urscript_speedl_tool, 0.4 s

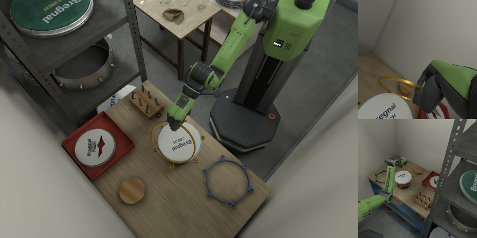R -6 843 393, -19 95 -25, -58 -32 -75, 0, tips 17 40 106, 19 50 107, 7 44 64, -10 43 57. Base. Camera 1116, 0 89 46, 100 0 0

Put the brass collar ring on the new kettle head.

speedl(in_tool([0.000, -0.166, 0.077, 0.00, 0.00, 0.00]), a=5)
rq_move(255)
set_thumb([0.000, -0.009, 0.004])
set_index([0.001, 0.003, 0.000])
set_middle([0.000, 0.001, 0.003])
set_ring([0.000, -0.002, 0.007])
set_base([0.000, 0.000, 0.000])
